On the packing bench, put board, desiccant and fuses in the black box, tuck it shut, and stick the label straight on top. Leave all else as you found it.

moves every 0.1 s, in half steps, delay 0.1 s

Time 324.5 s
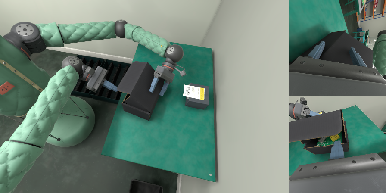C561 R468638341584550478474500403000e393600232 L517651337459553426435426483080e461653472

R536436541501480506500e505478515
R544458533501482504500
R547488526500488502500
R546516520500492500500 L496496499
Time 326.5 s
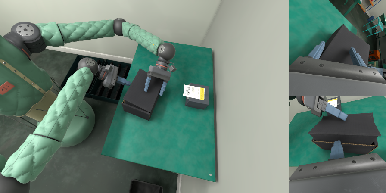C561 R480652353584554492490499400000e398611237 L513654339471559425407464507080e457655479

R466476485 L494510499496514474500
R477482487 L496508501498508484500
R488490492 L498504500500504492500
hold
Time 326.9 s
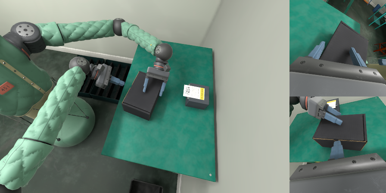C561 R474648350584554492490499400000e396609234 L512655340474561425404478515080e456656480

hold
hold
R498494492500494500500e494502491 L498486498
R500490482500488502500e482502473 L500470500
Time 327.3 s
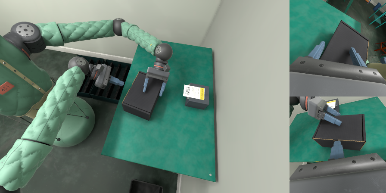C561 R474648350584554493492499400000e395609233 L512655340474561425404479516080e456655480

R505486466500478502500e465504453 L510446500501500494500
R506484456499470504500 L525436503501498487495
R507480451499466504500 L547446510503498477500
R509480451499466504500 L562468521505498468491
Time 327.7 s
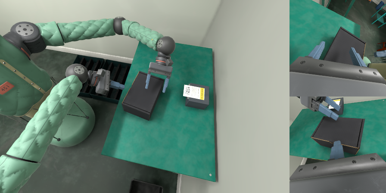C561 R476645342582556506508499400000e388608223 L516645340479563426402485515079e458652478

R509482451499466504500 L560488531506496464500
R509482451498464502500e443496445 L552500541508496463496
R507480449498464502500 L547504547508496461500
R507480449499464504500 L545504545506496462496
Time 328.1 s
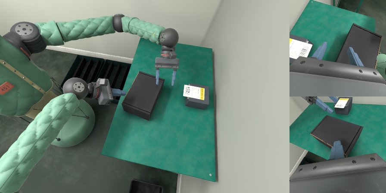C561 R478641331576559528537498407000e372606207 L531644349501571429402514513067e457647481

R507480449499466504500 L544506541506496462500
R509480447497464505500 L547506545508496461496
R505482450497464505500 L545504543508496461500
R505480448499464504500 L547504545506496462496
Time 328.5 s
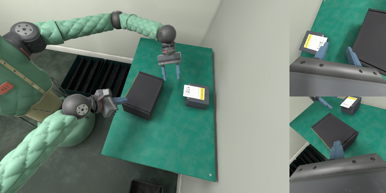C561 R480638321565562544557498418000e364604201 L539646357520571432408537512059e454647486

R505482450499466504500 L544506539506496464500
R505482450499468504500 L540508534506496464496
R502488465498474502500 L534516515506496462500
R500490473498482500500 L528526498506496462496
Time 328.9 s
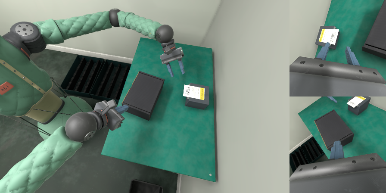C561 R482635310550564558576500435000e358610196 L550648365543564437423563512051e449647494

R497494488500490500500 L519538477508496461500
L512540464506496464500
R498498498500500500500 L507532466504498472500
L503522475504498481500
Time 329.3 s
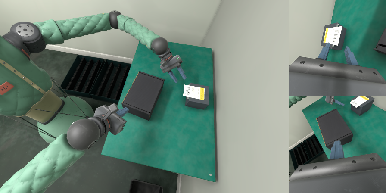C561 R482634308547564560579500438000e358612196 L554656360558555440439578513047e449651493

L499508488502498489500
R496496501 L497500495
hold
hold
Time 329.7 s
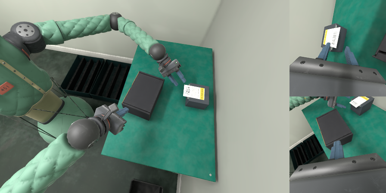C561 R482634308548564560579500438000e358612196 L554659358562552441444582514047e449653492

L505496493e513498483
L511498487e515504476
L520498479e521510465
L523500474
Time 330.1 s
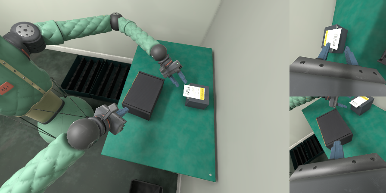C561 R482634308548564560579500438000e358612196 L556659356562552441444582514047e450653490

L521498475
L518496480
L513494487
L508494490
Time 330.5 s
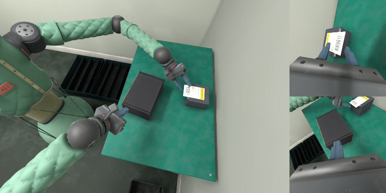C561 R482634308548564560579500438000e358612196 L561659351562552441444582514047e454654484

hold
hold
L498496500500500500460
L498496498500500500460
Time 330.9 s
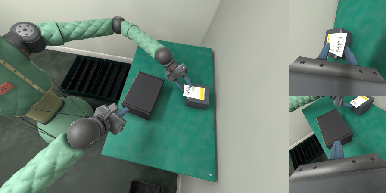C561 R482634308548564560579500438000e358612196 L562659350562552441444582514047e455654483

L498496498500500500460
L498496498500500500479
hold
hold
